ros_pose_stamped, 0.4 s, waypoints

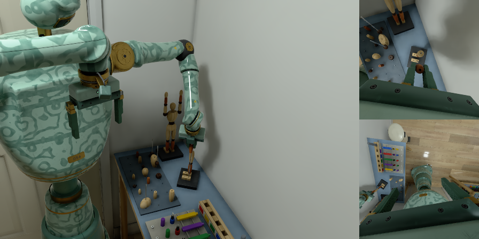R 348 -18 645, 0 1 -100, 0 -100 -1, 110. L 169 539 241, -23 30 -93, 79 61 0, 19. Base. Camera 965 -336 1080, -61 60 -51, 67 74 7
right_pose: {position: {x: 0.3480, y: -0.0182, z: 0.6453}, orientation: {x: -1.000, y: 0.000, z: 0.000, w: 0.003}}
right_gripper: {position: 0.1100}
left_pose: {position: {x: 0.1687, y: 0.5386, z: 0.2407}, orientation: {x: -0.431, y: -0.882, z: -0.086, w: 0.171}}
left_gripper: {position: 0.0188}
base: {forward: 0.0000, left: 0.0000, turn_left: 0.000}

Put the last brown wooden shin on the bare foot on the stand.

right_pose: {position: {x: 0.3479, y: -0.0182, z: 0.6453}, orientation: {x: -1.000, y: 0.000, z: 0.000, w: 0.003}}
left_pose: {position: {x: 0.1633, y: 0.5498, z: 0.2330}, orientation: {x: -0.431, y: -0.882, z: -0.086, w: 0.171}}
left_gripper: {position: 0.0003}
base: {forward: 0.0000, left: 0.0002, turn_left: 0.000}
